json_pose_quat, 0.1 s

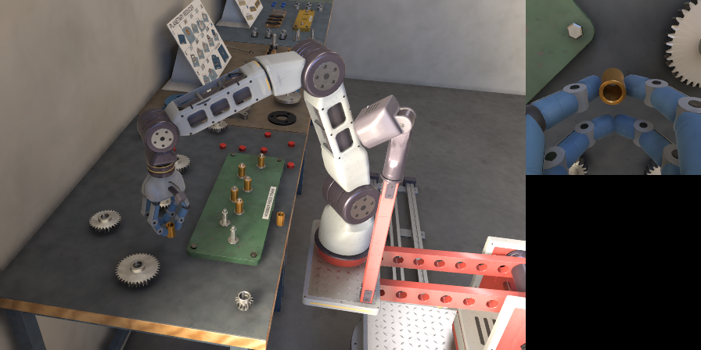R 757 289 69, 0 0 -100, 64 76 0, 15, tips 19 -16 146, 18 15 147, -18 6 143, -18 -6 143. Base. Camera 403 1161 826, 12 -82 -55, -99 -17 3
{"arm": {"position": [0.757, 0.289, 0.069], "rotation": [0.000, -0.343, -0.939, -0.003], "gripper": 0.015, "thumb": [0.019, -0.016, 0.146], "index": [0.018, 0.015, 0.147], "middle": [-0.018, 0.006, 0.143], "ring": [-0.018, -0.006, 0.143]}, "base": [0.000, 0.000, 0.000]}

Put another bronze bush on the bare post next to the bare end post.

{"arm": {"position": [0.740, 0.277, 0.080], "rotation": [-0.001, -0.196, -0.981, 0.002], "gripper": 0.000, "thumb": [0.019, -0.002, 0.140], "index": [0.018, -0.005, 0.138], "middle": [-0.018, -0.004, 0.138], "ring": [-0.018, 0.005, 0.138]}}
